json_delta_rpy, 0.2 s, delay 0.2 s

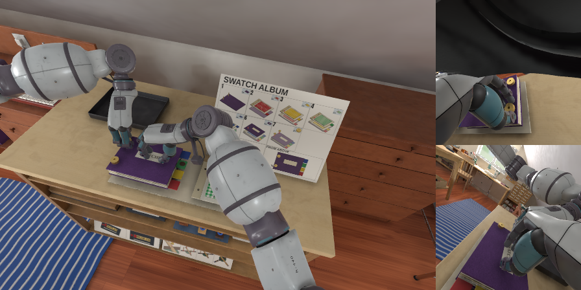R 694 4 99, -5 29 -96, -15 94 29, 26, tips 22 35 153, 30 81 155, 6 82 154. L 720 130 93, 1 1 -100, 87 49 1, 16, tips 21 -38 153, 34 -76 154, 8 -74 154. Base. Camera 369 -301 672, 61 19 -77, 37 -92 7

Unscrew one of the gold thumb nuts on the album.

{"right": {"grip": 0.26}, "left": {"position": {"x": -0.2, "y": -0.5, "z": 0.2}, "rotation": {"roll": -0.3, "pitch": 0.0, "yaw": 22.8}, "grip": 0.01, "index": {"index_x": -0.3, "index_y": 1.1, "index_z": -0.5}}}
